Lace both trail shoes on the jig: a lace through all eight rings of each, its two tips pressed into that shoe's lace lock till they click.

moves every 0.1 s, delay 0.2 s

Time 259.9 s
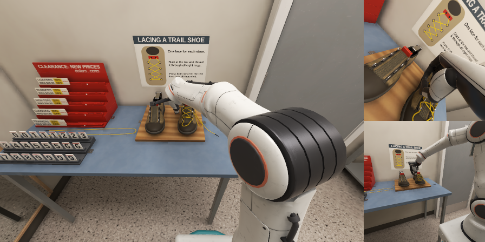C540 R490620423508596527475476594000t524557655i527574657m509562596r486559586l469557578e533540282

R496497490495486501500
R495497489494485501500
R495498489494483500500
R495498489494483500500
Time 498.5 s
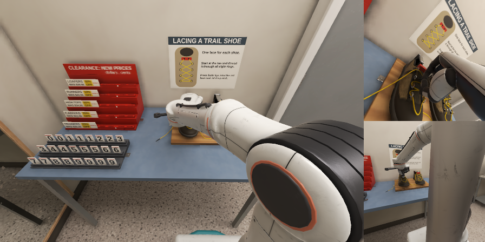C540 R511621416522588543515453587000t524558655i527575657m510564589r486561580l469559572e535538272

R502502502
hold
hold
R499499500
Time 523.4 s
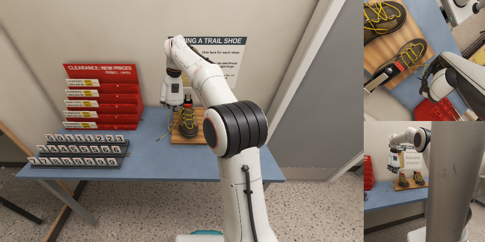C540 R490605421474572565506568427000t524558654i526575656m509564589r486560580l469559573e528550304

R533497494497510500500
R522509496498509499500
R510522499498508499500
R504532500497508499500
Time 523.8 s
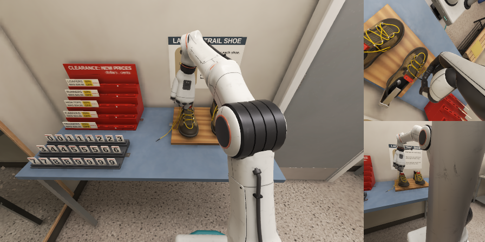C540 R504604419483574565494565425000t524558654i526575656m509564589r486560580l469559573e532549302

R501533501498507499500
R500525502499505499500
R500512504499503500500
R501501511
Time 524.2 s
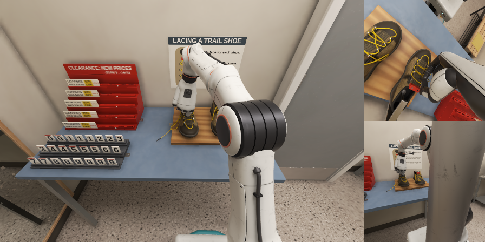C540 R506617420491576564487563424000t524558654i526575656m509564589r486560580l469559573e532550303

R501494512
R501496507
hold
hold
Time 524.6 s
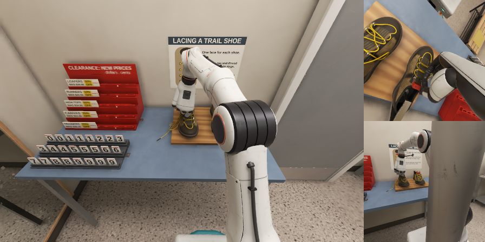C540 R506618424492577564485562423000t524558654i526575656m509564589r486560580l469559573e531553308

hold
hold
hold
R502500498
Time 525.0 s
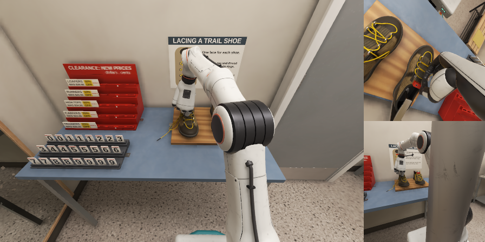C540 R506618424492577564485562423000t524558654i526575656m509564589r486560580l469559573e531553308

hold
R503500499
R503500499
R505500499
R506500499
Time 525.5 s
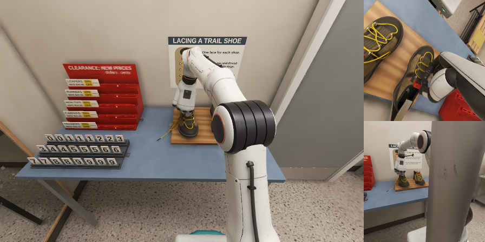C540 R507619424492577564485562423000t524558654i526575656m509564589r486560580l469559573e531552308

R505499499
hold
hold
hold
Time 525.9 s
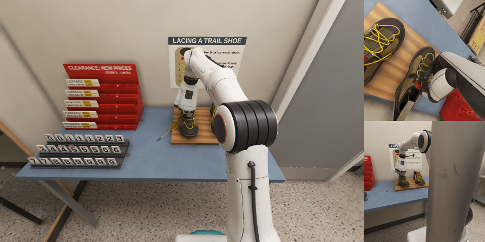C540 R509619424492577564485562423000t524558654i526575656m509564589r486560580l469559573e532552308

R505500499
R508500499
R507500500
hold
R501499499
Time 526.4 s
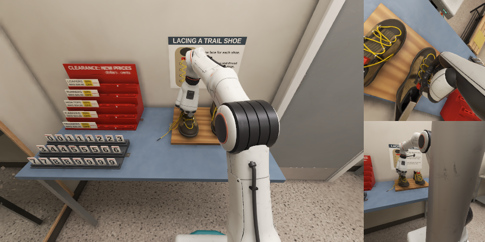C540 R511619424492576564485562423000t524558654i526575656m509564589r486560580l469559573e533552307

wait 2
R505499499
R509499499
R507499499
hold
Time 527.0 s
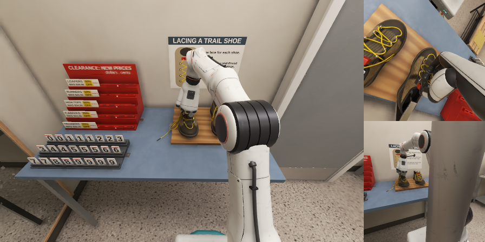C540 R512619424492577564485562423000t524558655i526575656m509564589r486560580l469559573e533552307

hold
hold
Rt503517490i503483490m500500501r500501501
Rt502507495i502494495m500500503r500499505l501498505
Rt500495500i499505499m500499510r500497512l502496507
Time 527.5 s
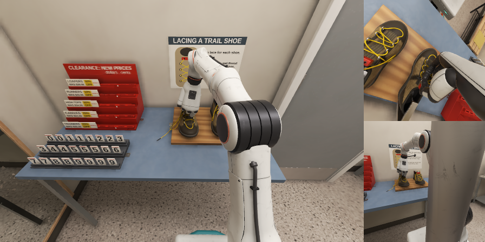C540 R513619424492577564485562423000t524558655i527575657m509564589r486560580l469559573e534552307

Rt500490501i498510500m500496513r500499508l501498506
Rt500489501i498510501m500498512r500499504l500499503
Rt502490501r500500503l500499502
Ri499501500l500500502
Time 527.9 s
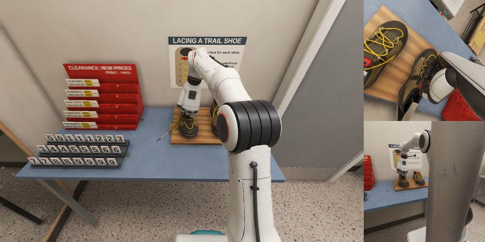C540 R513619424492577564485562423000t524551654i526584656m509561603r486558590l470556580e534552307

Rt501496500r500500503l500500503
R499497497t500498501i500499500r500499502
R497493494l500500502
R495490492t499502500l501500502
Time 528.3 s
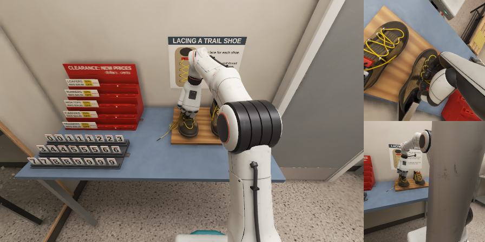C540 R513619424492577564485562423007t525545655i525586657m509561605r486557593l469556583e533551307

R494490492t499504500
R495493494
Rt500502500
hold
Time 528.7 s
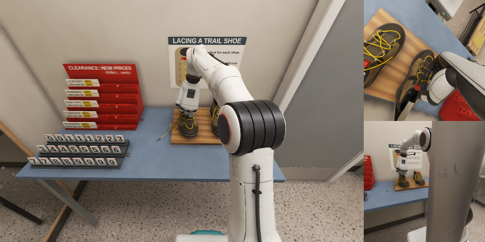C540 R511615421492576564485563423004t524548655i525585657m509561605r486557594l470556585e533550304

hold
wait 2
R507499501493497499500
R514500504487494497500
R516502507486493497500
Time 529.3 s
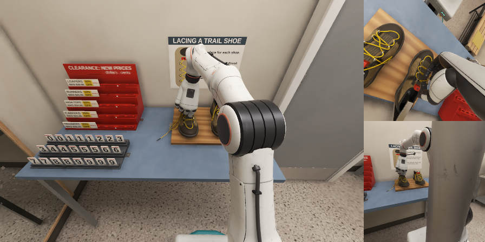C540 R511615421492578563486561422003t524548655i525585657m509561605r486557594l470556585e533552308

R512502506488494498500
R510503505489495498500
R509504505491497498500
R504507507495499498500
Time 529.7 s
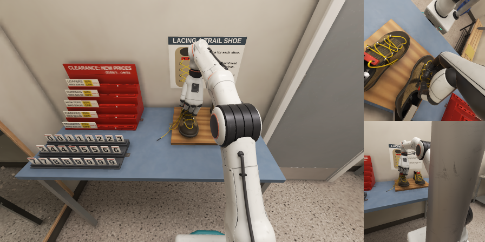C540 R516616422489589545496545411003t524548655i525585657m509561605r486557594l470556585e533567325

R499510508498500499500
R498507505
hold
R501499499
